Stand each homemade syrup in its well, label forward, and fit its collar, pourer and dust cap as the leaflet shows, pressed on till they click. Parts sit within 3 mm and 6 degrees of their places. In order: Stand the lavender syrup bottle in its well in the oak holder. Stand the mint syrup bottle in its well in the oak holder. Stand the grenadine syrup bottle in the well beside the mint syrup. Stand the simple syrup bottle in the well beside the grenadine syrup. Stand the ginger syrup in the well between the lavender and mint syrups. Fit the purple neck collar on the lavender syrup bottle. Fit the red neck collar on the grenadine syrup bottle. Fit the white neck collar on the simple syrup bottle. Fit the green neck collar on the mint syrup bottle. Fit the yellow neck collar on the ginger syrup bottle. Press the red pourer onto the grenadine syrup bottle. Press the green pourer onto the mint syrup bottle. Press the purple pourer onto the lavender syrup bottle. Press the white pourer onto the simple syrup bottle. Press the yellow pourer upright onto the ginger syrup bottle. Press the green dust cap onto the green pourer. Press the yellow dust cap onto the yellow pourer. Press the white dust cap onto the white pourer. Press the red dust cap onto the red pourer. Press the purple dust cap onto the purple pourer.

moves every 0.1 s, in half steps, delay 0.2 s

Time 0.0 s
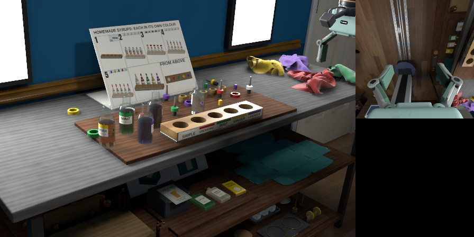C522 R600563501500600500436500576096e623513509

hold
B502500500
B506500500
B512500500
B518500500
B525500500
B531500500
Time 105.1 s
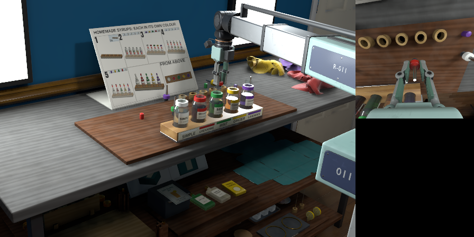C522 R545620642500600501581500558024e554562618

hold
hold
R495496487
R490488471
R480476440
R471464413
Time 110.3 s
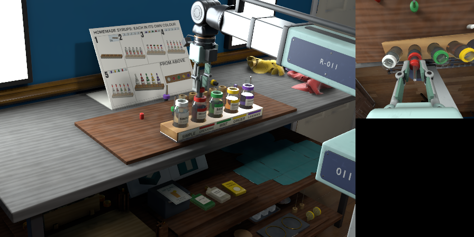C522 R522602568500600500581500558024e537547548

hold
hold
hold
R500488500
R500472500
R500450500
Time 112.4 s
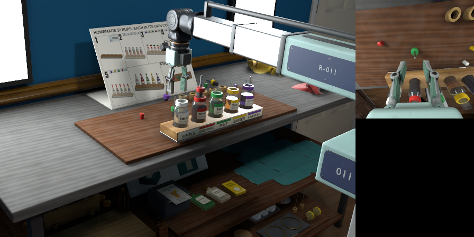C522 R504614595500600500581500559041e518557575

R500502500
hold
hold
R500514500
R500528500
R500552500
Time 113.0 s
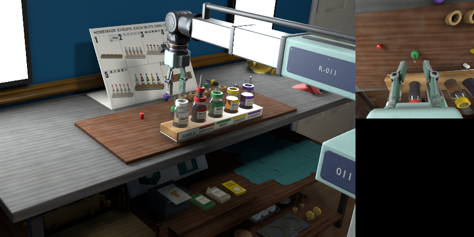C522 R503615596500600500581500559041e518558576

R498568501
R500568500
R500558500
R500540500
R500528500
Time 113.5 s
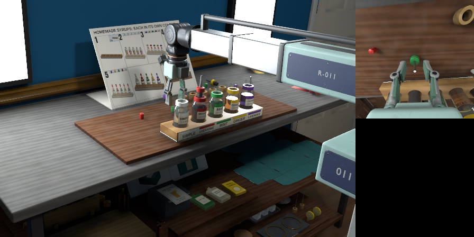C522 R503627596500600500581500559041e517568576

R500516500
hold
hold
R500500500500500500460
hold
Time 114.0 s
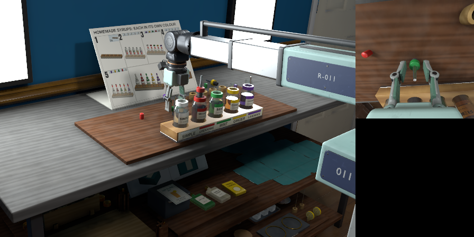C522 R503631596500600500581500559041e517571576

hold
hold
hold
hold
R500498500
R500490500
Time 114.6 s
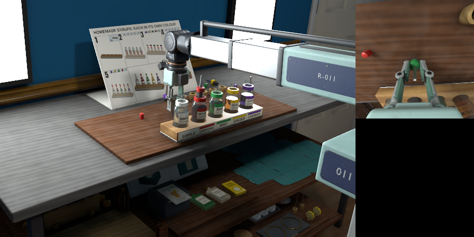C522 R503631596500600500581500559024e517571576

R502476499
R507456496
R512442493
R514444492
R514458492
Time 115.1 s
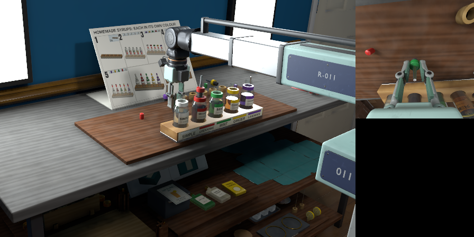C522 R503626596500600500581500559024e518569576

R510476497
hold
hold
hold
R502484499
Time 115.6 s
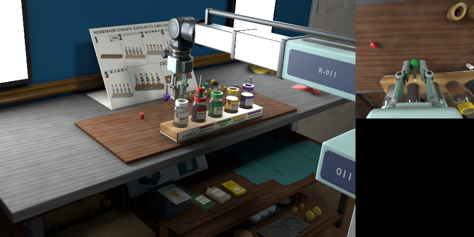C522 R506619595500600500581500559024e520562575

R507466496
R524436489
R547412478
R576400463
R598402453
R608414447
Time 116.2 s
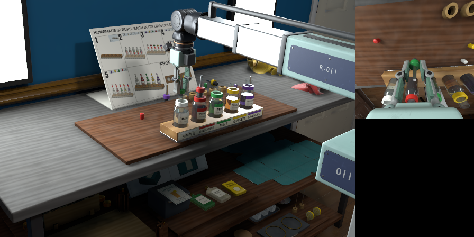C522 R509611594500600500581500559024e523554573

R608428447
R591452457
R569472467
R542492481
R525502488
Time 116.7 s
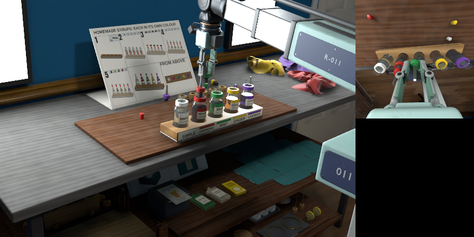C522 R529594584499600500581500559024e542540563

R513506495
hold
hold
hold
hold
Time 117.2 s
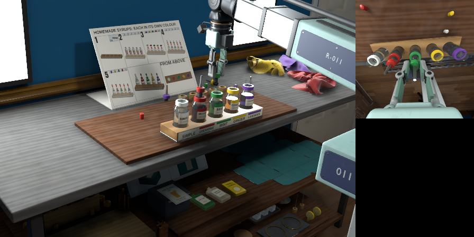C522 R535594581500600500581500559024e547540560

R505508493
R511516487
R513522486
R508524491
R503526498
R500530500
